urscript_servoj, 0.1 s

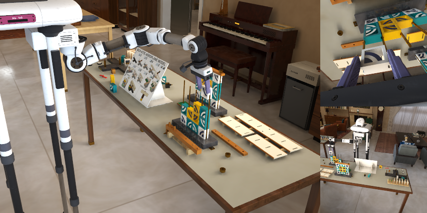R joints 7 107 93 74 86 90 99, 722 -428 294, 24 0 -97, 0 100 -1, 53. Torso joints 682. Base. Camera -180 -1591 883, 45 79 -43, 87 -49 2
servoj([0.1243, 1.8674, 1.6145, 1.2850, 1.5095, 1.5696, 1.7326])
rq_move(131)
set_torso([0.682])
set_base([0.000, 0.000, 0.0000])

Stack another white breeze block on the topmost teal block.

servoj([0.1190, 1.8482, 1.6285, 1.3025, 1.5247, 1.5487, 1.7202])
rq_move(155)
